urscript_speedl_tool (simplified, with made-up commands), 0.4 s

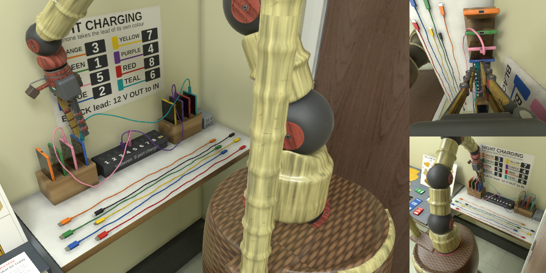R -361 505 901, 12 98 14, -72 -1 70, 15. Base. Camera 695, 0 51 86, 100 0 0

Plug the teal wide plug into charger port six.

speedl(in_tool([-0.016, 0.002, 0.003, 0.00, 0.02, 0.00]), a=5)
rq_move(240)
set_base([0.000, 0.000, 0.000])
